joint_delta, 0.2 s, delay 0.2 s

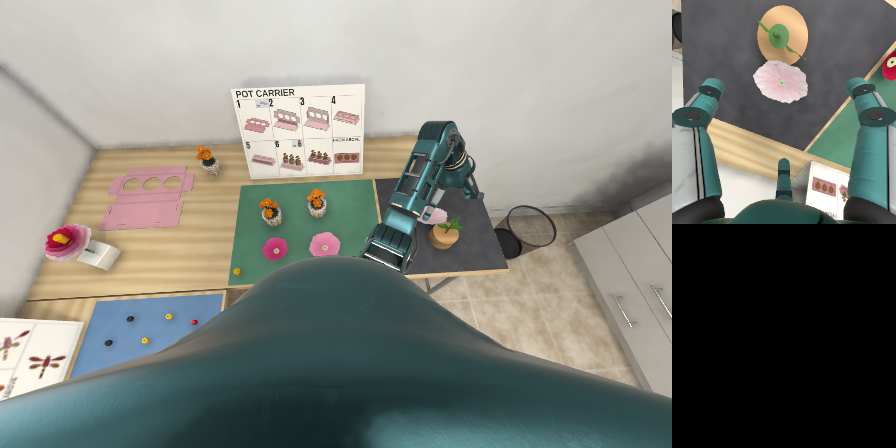R joints 27 37 81 -37 -94 -125, 510 -303 148, 3 -5 -100, 4 100 -5, 148, tips 0 -83 153, 73 42 152, -73 42 153. Torso joints 685. Base. Camera 93 0 778, 45 0 -89, -1 -100 0

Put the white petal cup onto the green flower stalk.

R481541312433517750500t500499499i499500500m500500500 B500500500
